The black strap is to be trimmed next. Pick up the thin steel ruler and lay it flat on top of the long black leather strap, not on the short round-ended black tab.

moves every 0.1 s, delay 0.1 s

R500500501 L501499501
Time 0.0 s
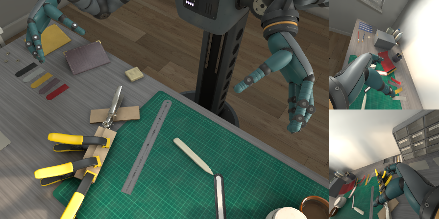C553 R436617390564540435427505431096t515488623i521606624m504606625r487607622l472604602e444648476 L544599326441546434420476555096t515512623i521394624m504394625r487393622l472396602e615575389

Lm500502500
Li498500500m500519499r500511501l500502501
R501499501 Li496500500m500544485r500542494l502524507
Li495500500m502554462r502563467l506554496
Lm502540457r503550448l507560468
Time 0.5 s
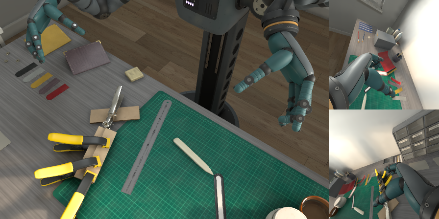C553 R436617390564540435427505431096t515488623i521606624m504606625r487607622l472604602e444648476 L544599326441546434420475555085t515512623i518395624m504429617r487424619l473412608e616575389

Li498500500m502516470l505537455
Ll501510466
Lm500501494l500500486
Li500501500m500500496r500499495l500499494
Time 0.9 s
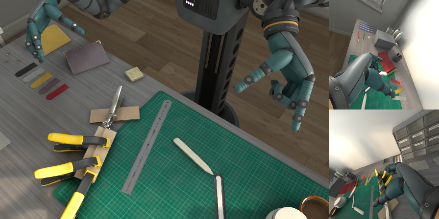C553 R436617390564541435427505431096t515488623i521606624m504606625r487607622l472604602e444648476 L544599326441546434420475555072t515512623i515395624m506456578r490461571l478462564e616575389

L503503501500503501500t500494501i500506501m500500497
L508509502501506502500t500489501i500511501
L510512502501507503500t500488501i500514498
L507511502501506502500t500489499i500514492
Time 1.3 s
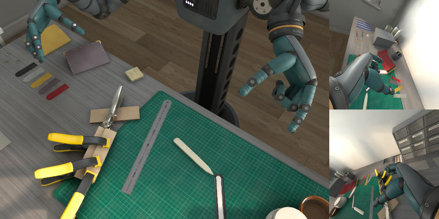C553 R436617390564540435427505431096t515488623i521606624m504606625r487607622l472604602e444648476 L546602326436545438424473559058t515504624i515404625m506456575r490460566l479461560e619581389

L504510502501505501500t500489493i500514484
L506509502501504501500t500487485i500511486e509529498
L505509503501505501500t500490484i501509491e507528499
L500509504500506501500t501492489i501503497e505516502
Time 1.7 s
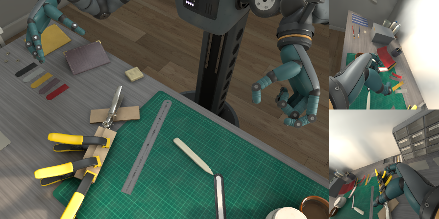C553 R436617390564541435427505431096t515488623i521606624m504606625r487607622l472604602e444648476 L548606327430545444430470565032t516487614i516423609m506456575r490460566l479461560e624596387

L499509504500506501500i500503499
L503511504501505501500
L497525509503506499500i500501500
L486542516504508497500t500496499i500503499m500500498r500500498l500500499
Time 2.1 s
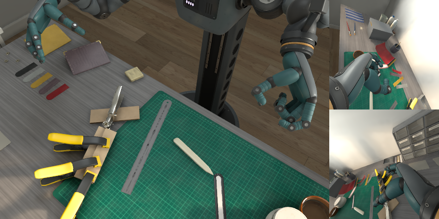C553 R436617390564540435427505431096t515488623i521606624m504606625r487607622l472604602e444648476 L548612328425544451436469570025t517482606i517427607m506456575r490460566l479461560e628595392

L478544517505505495500t500498500i500500501m500500499r500499500l501500500
L475534516504501494500t500498500i500502500r500500499l500500499
L475528514503498493500i500499501m500500501r500500501l500500501e467563453
L474526514502496493500i500499500e454564457
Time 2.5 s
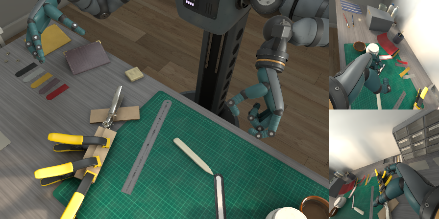C553 R436617390564541435427505432096t515488623i521606624m504606625r487607622l472604602e444648476 L537631336427555459437470571021t516479606i517428607m506456574r490460565l479461559e620612379

L470524515502495492500e442550461
L468525516503494492500t500501500e438533468
L470520514502494492500l500500499e446509474
L476515511501495494500e462484480
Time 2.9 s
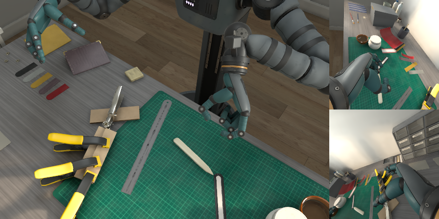C553 R436617390564541435427505432096t515488623i521606624m504606625r487607622l472604602e444648476 L525641342436563456429475566022t516479606i517427608m506456574r490460566l478461560e601626368

L482512509501496495500e470471485
L484513508502495495500e469472488
L484513507502495495500e467475491
L481514508502495494500e462477493
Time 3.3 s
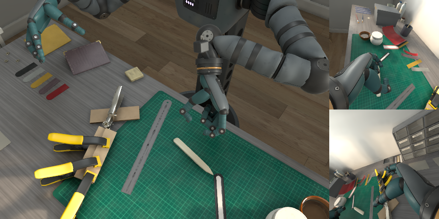C553 R436617390564541435427505432096t515488623i521606624m504606625r487607622l472604602e444648476 L517647345445568452422480560023t516479606i517427608m506456574r490460566l478461559e585616361

Re500499498 L470520511503492491500e441479497
L458527515503489489500e423484505
L456528515503489489500e422490515
L461524514503490490500e432495522
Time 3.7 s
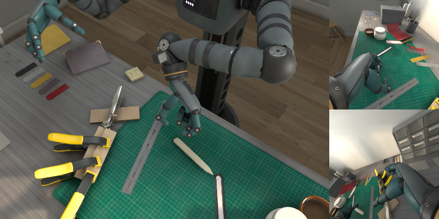C553 R435617390564541435427505432096t515488623i521606624m504606625r487607622l472604602e444648476 L502658350463577448413490548023t516479606i517427608m506456574r490460566l478461559e559607361

L471519510502492492500e449497522
L479514506501494494500e463498520
L488508503501497497500e479498513
L494504502501499499500e488498508
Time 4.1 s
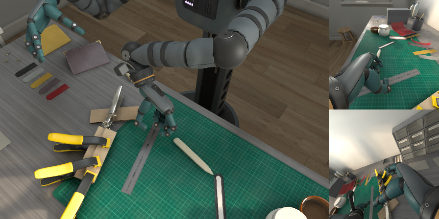C553 R435617390564540435427505432096t515488623i521606624m504606625r487607622l472604602e444648476 L490666354479581446407500537023t516479606i517427608m506456574r490460566l478461559e535605370

L498502501
hold
hold
hold
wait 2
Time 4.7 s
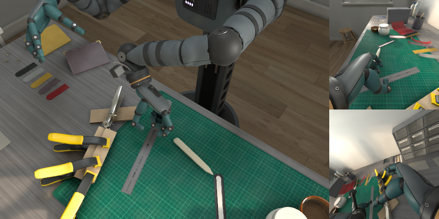C553 R435617390564540435427505431096t515488623i521606624m504606625r487607622l472604602e444648476 L489667354479582446407500536023t516479606i517427608m506456574r490460566l478461559e533605372

L503499501
hold
L502499500500499500500
L501500500
hold
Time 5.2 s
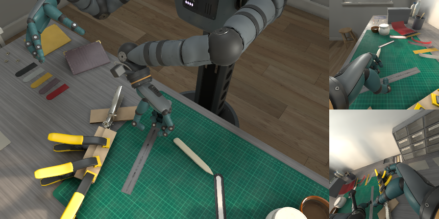C553 R435617390564540435427505431096t515488623i521606624m504606625r487607622l472604602e444648476 L490666354479582446407500536023t516479606i517427608m506456574r490460566l478461559e533605372

L501502501501500500500
L501506502503500499500
L500512502505500498500
L499516502506500498500
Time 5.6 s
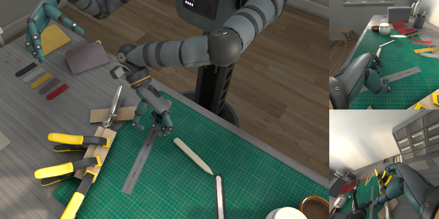C553 R435617390564540435427505431096t515488623i521606624m504606625r487607622l472604602e444648476 L489668355480583448407500536023t516479606i517427608m506456574r490460566l478461559e532605372

L499518502505500498500
L500517502503500499500
L500515501502500500500
L501512501
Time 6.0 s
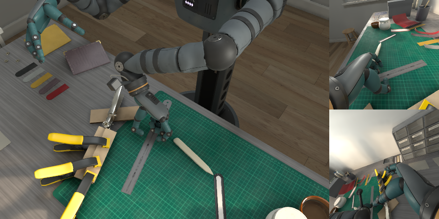C553 R435617390564540435427505432096t515488623i521606624m504606625r487607622l472604602e444648476 L489676355483587454406500535023t516479606i517427608m506456574r490460566l478461559e531610373

L502510501
L502509500
L501506500
L501504500
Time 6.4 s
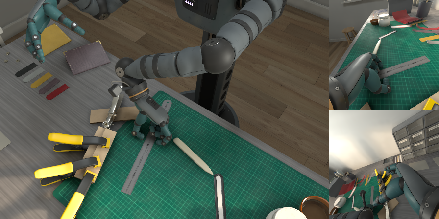C553 R435617390564540435427505431096t515488623i521606624m504606625r487607622l472604602e444648476 L489680356483587454406500535023t517479606i517427607m506456574r490460566l478461559e530613374

Lt500500501
Lt500496501i500504501
hold
Lt500495501i500505501
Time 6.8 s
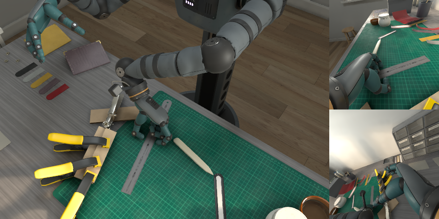C553 R435617390564540435427505431096t515488623i521606624m504606625r487607622l472604602e444648476 L489680356483587455406500535022t517479606i517428607m506456574r490460566l478461559e530613374

Li500505500
Li500505500
Li500505500
Lt500497500i501505500
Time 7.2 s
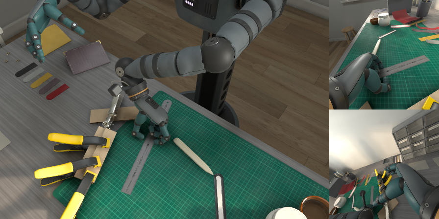C553 R435617390564540435427505432096t515488623i521606624m504606625r487607622l472604602e444648476 L488680356482587455407499536017t517476606i517433607m506456574r490460566l478461559e530613374

Lt500496500i500499500
Lt500495500i500499500
Lt500495500
hold
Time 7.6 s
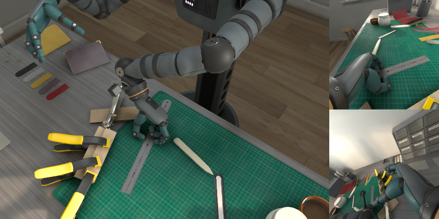C553 R435617390564540435427505431096t515488623i521606624m504606625r487607622l472604602e444648476 L488681356482587455407500535014t518474606i518433607m506456574r490460566l478461559e530613374

Lt500495501
hold
Lt499496500
hold
Lt499498500
Lt499498499i500502500m500500499r500500499
Lt499496498i500504499m500500497r500500497l501499498
Lt500494498i501505498
Lm500500497r500500497l501499497
Li501505499m500500497r500500497
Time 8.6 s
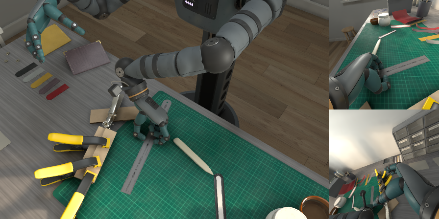C553 R435617390564540435427505431096t515488623i521606624m504606625r487607622l472604602e444648476 L488681356483587455406500535012t519473606i518434607m506456571r490460563l479460557e530613374

Lt499494498m500500497r500500497l500500498
Lm500500497r500500497l500500498
L503502499t500491497i501507498m500500497r500500497l500500498
L503499499t500490497i501508497m500500497l500499498
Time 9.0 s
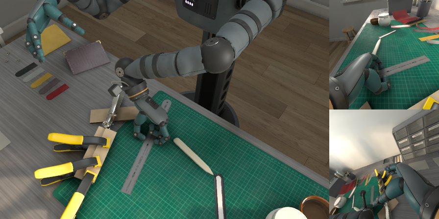C553 R435617390564540435427505431096t515488623i521606624m504606625r487607622l472604602e444648476 L488681356483587455406500535012t519473606i518434607m506456568r490460560l479460554e530613374

L503495499t500489496m500500497r500499498l500499498
L502491500t500490496m500500497l500499498
L502487500t500493498i501505498m500499498r499499498l500499498
L504482498t499495498i500504498r499499499
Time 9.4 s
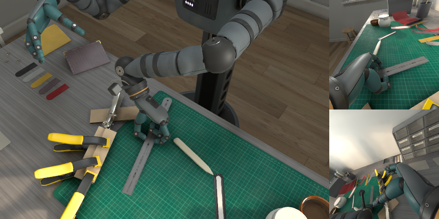C553 R435617390564540435427505431096t515488623i521606624m504606625r487607622l472604602e444648476 L489678356483588455406500535012t518472607i518434608m506456564r490459558l478459552e531612373

L510480494500499500500t500494498i501505498
L519480487500497500500t500493497i501506498r500498499
L529482479500496500500t500492497i501507497e523483487
L537487473500496500500t500491496i501508496e529481486
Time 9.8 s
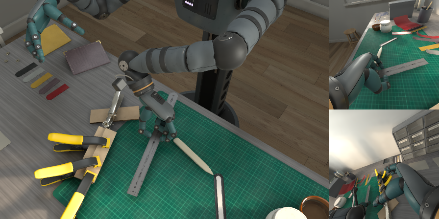C553 R435617390564540435427505432096t515488623i521606624m504606625r487607622l472604602e444648476 L495670351484588454406500533012t518472607i518434608m506455563r490458556l478458551e535606370

L542493470500495500500t501490496i502509496e534486486
L544496469500494500500e536493487
L544499468500494500500e536497489
L543502468500495500500
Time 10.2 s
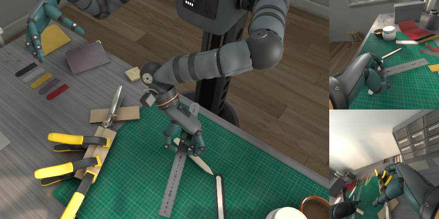C553 R435617390564540435427505431096t515488623i521606624m504606625r487607622l472604602e444648476 L515667335488588453403500524012t518472607i518434608m506455563r490457556l478458551e555599362

L541503470500495500500
L536504474499495500500
L529506479499496499500
L521507485500497499500
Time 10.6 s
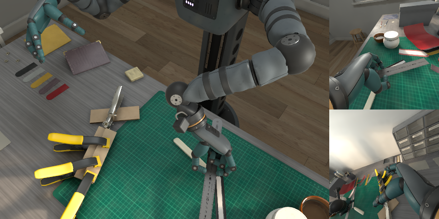C553 R436617390564540435427505431096t515488623i521606624m504606625r487607622l472604602e444648476 L529669324491588452402500518012t518472607i518434608m506455563r490457556l478458551e566600360

L515507491
L508506496
L504505499
hold
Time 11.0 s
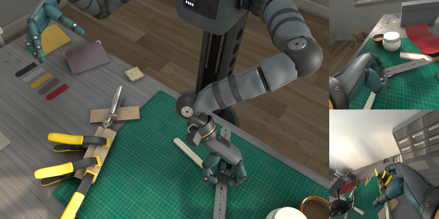C553 R436617390564540435427505431096t515488623i521606624m504606625r487607622l472604602e444648476 L535672320492588453401500516012t518472607i518434608m506455563r490457556l478458551e570601360

hold
L500499501
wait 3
L500499501
L499499502
hold
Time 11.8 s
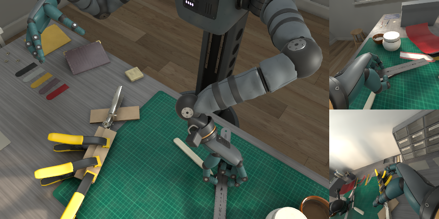C553 R436617390564540435427505431096t515488623i521606624m504606625r487607622l472604602e444648476 L535672320493588452401500516012t518472607i518434608m506455563r490457556l478458551e570602360

hold
hold
L502506500500499501500
L502513500
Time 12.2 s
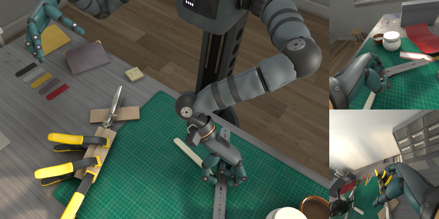C553 R436617390564540435427505431096t515488623i521606624m504606625r487607622l472604602e444648476 L534673320492588452401500516012t518472607i518434608m506455563r490457556l478458551e570602360

L502515500
L502513501
L501509501
L501505501
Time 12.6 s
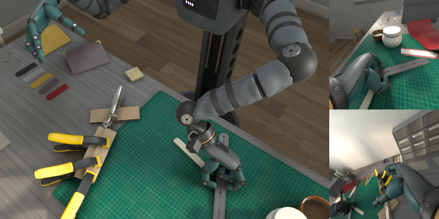C553 R435617390564540435427505432096t515488623i521606624m504606625r487607622l472604602e444648476 L535679320492588453401500515012t518472607i518434608m506455563r490457556l478458551e569605360

L501502501
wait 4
L501500500
hold
hold
L501501501t501492497i500507497
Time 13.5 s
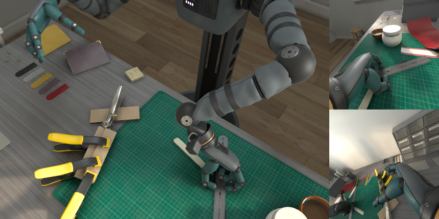C553 R435617390564540435427505431096t515488623i521606624m504606625r487607622l472604602e444648476 L535680320492588452401500515012t518472607i518434608m506455563r490457556l478458551e568606360

Lt500497499i500503499
Lt500501500i500499500
Lt500502500
Lt499503500i500497500
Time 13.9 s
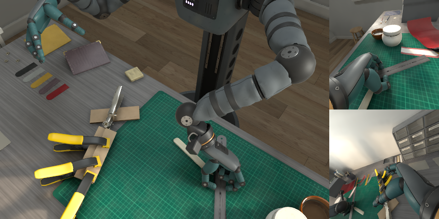C553 R435617390564540435427505431096t515488623i521606624m504606625r487607622l472604602e444648476 L535680320492588452401500515013t518472607i518433608m506455563r490457556l478458551e568606360

Lt499504500i500497500m500500501
L501499501t498506501i499495500m500501505r500500503l500501501
Li499497500m500500506r500501504l501502505
Lt498504500m500500506r500502507l500502504
